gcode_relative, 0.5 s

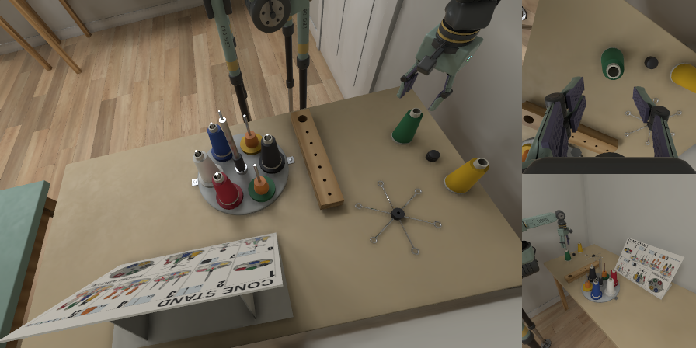R 586 291 170, -1 -1 -100, 87 50 -1, 63. Base. Camera 973 -106 646, -50 -2 -87, 18 97 -13

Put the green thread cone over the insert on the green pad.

G91 G1 X0.5 Y18.9 Z-3.2
